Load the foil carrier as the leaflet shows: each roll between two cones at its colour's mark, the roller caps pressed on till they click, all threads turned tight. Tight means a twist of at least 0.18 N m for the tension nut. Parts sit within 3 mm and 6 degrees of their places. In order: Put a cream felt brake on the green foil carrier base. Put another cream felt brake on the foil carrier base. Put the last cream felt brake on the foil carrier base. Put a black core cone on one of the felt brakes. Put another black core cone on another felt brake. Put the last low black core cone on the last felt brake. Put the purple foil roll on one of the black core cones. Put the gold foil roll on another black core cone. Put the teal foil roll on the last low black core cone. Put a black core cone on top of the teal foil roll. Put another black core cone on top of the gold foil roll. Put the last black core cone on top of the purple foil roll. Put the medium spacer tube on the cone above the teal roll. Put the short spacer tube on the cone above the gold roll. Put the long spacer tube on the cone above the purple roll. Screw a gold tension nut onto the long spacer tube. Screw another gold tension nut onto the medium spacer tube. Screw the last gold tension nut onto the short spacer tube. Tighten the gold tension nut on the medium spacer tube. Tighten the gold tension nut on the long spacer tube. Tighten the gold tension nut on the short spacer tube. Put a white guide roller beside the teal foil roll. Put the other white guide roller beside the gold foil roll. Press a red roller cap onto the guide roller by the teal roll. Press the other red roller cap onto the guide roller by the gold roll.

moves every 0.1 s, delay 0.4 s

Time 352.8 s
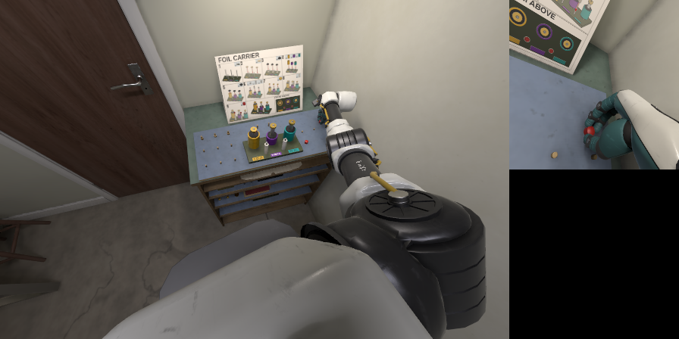C559 R584657421500600500509500600008t515534624i524558625m506557625r490541558l479540553e560591322

R469467473500486501500
R467465471499485501500
R466464470499485500500
R466464470499485500500
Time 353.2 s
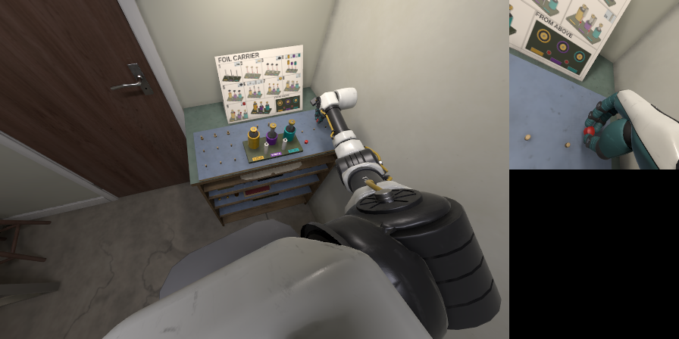C559 R577649415501600500500500600008t515534624i524558625m506557626r490542557l478541552e569599311

R465466471499484501500
R464466471499484501500
R464468470500485501500
R463471469500485501500
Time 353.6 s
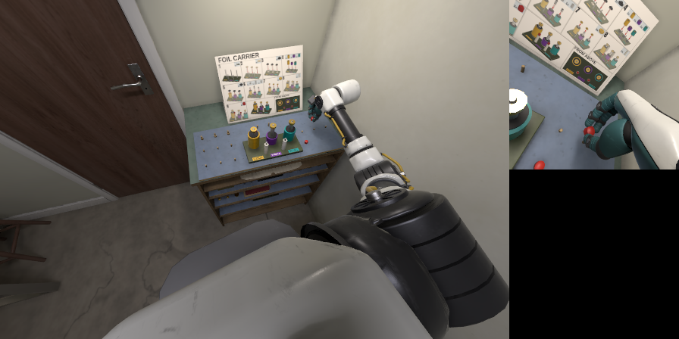C559 R564636404501600501480500598008t515534624i524558625m506557626r490542556l478541551e581599302

R462475468499485501500
R466485472499487501500
R471496476499489500500
R477510482499490500500
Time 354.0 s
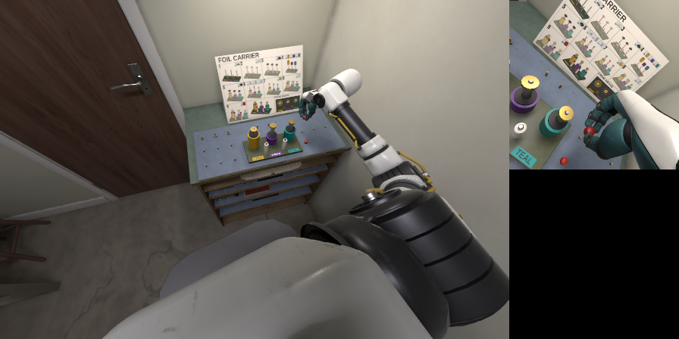C559 R550623392501600501459500591008t515534624i524557625m506557626r490542556l478541551e590594298

R484522488500490500500
R490531493500490501500
R495534496500490501500
R498528498500493500500
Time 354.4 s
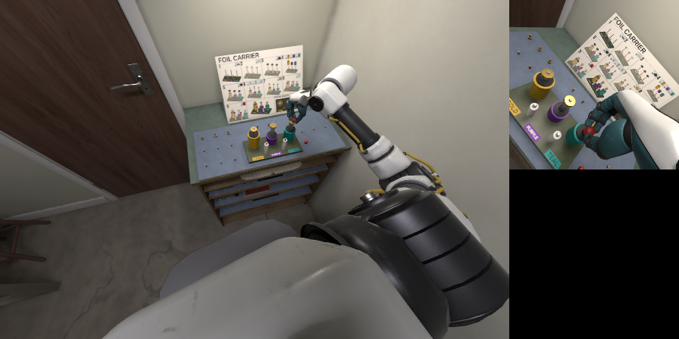C559 R536617380500600500443500582008t515534624i524557625m506557626r490542556l478541551e591594297

R499517499
R498507500500499500500
hold
Rt500510496r499501499
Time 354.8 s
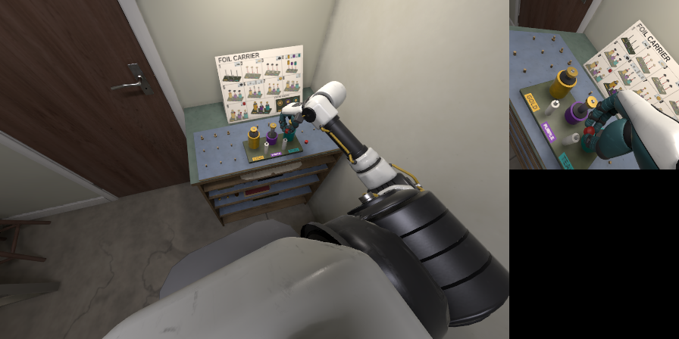C559 R532628377500600500432500573007t515534624i524557625m506557626r490542556l478541551e587601293

hold
hold
hold
R499499500
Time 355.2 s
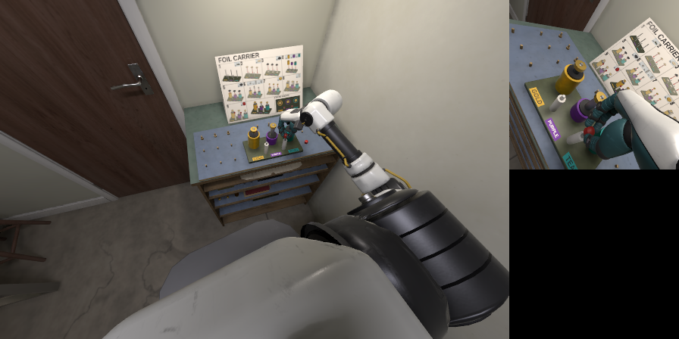C559 R531634377500600500429500571007t515534624i524557625m506557626r490542556l478541551e584604292

R499500501
hold
hold
R500498500
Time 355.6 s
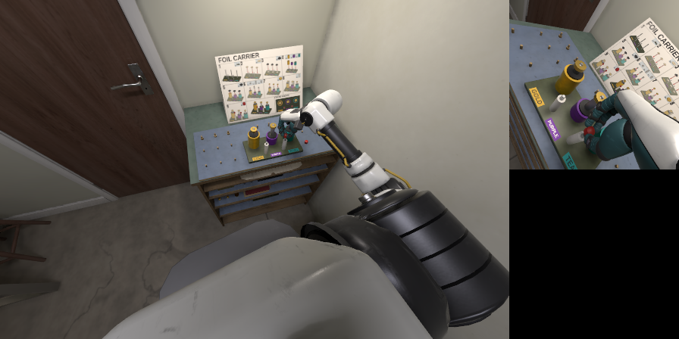C559 R531633377500600500429500571008t514534623i524557625m506557626r489543556l478541551e584604292

hold
hold
R500501498504500500500
R501503497507500500500
